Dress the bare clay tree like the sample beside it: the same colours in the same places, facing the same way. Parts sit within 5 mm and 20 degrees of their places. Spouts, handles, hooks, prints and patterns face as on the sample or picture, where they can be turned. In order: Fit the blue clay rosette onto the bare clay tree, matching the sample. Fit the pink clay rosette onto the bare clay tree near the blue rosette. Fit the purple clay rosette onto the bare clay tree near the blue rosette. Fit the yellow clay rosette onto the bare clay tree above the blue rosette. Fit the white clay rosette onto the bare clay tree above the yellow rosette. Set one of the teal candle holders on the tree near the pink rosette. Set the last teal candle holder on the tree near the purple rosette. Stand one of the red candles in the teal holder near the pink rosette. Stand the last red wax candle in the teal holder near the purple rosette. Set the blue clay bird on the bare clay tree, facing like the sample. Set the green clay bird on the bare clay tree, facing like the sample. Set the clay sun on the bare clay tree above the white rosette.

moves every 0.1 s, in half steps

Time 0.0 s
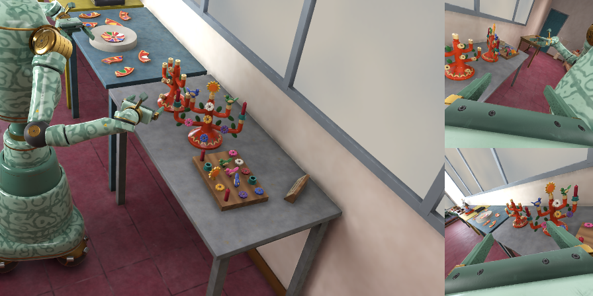C537 R464750634527522594595512470110e380753572 L378746742571526435435489424110e266736783

hold
R500492500e500488494 L500494500e500488502
R500478500e499466486 L498478500e500468504
R498466500e499450482 L498464500e498452504
R498464498e497448484 L498464498e500452502
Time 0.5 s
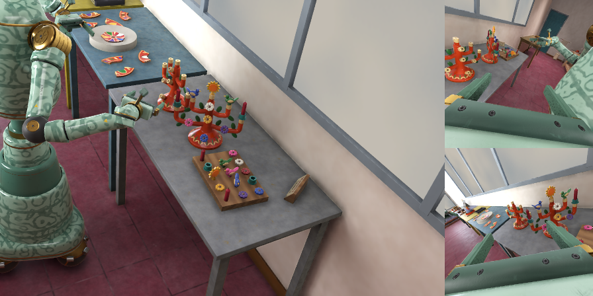C537 R463744634527522594595512470110e380746570 L378740742572526435435489424110e266730784

R500474500e499458488 L500474500e500462502
Re500476492 L502488500e502480502
hold
R500498500
hold
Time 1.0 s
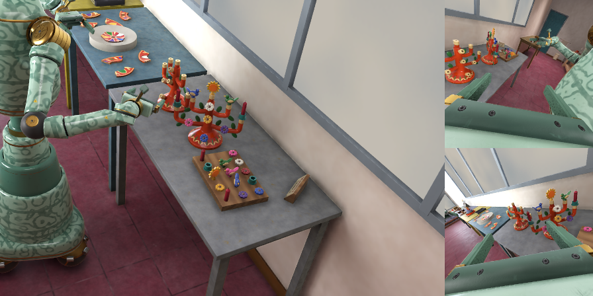C537 R464742635527522594595512470110e380740568 L378738742571526435435489424110e267725784

hold
hold
B502496495
B506490487
B510483479
B513476470
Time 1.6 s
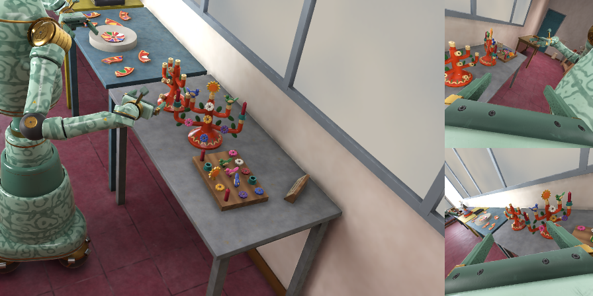C537 R466741629530522593594511467110e381740565 L384738739569526433433489427110e275725785

B517470462
B520464454
B522458447
B525452440
B527448436
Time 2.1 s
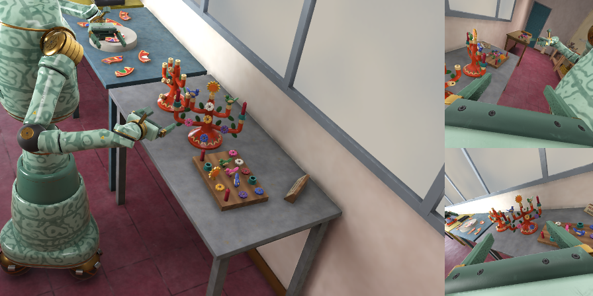C537 R479741595547522586586512450110e383740549 L419738719555526421420489441110e320725785

B528444431
R500500498 B530441427
B531439424
L500500498 B531439424
B531438423
